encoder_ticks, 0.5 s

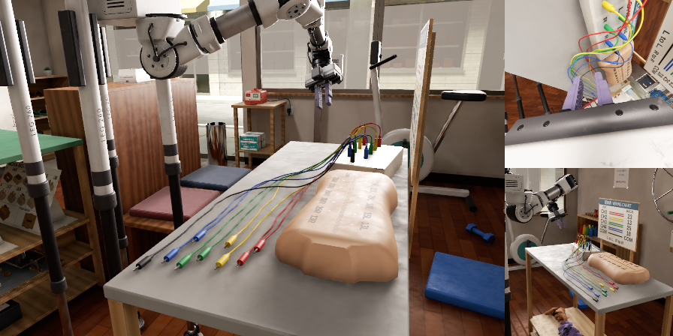R joints -13 115 -114 91 -72 107 23, 609 311 978, 19 -61 -77, 90 -20 38, 22. Torso joints 648. Base. Camera 847 -860 1130, -37 88 -30, 92 38 -3
1896,3361,749,3083,1227,3264,2311,22,648,0,0,2048

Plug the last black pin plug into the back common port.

2215,3385,863,3380,1203,3201,2706,22,648,0,0,2048
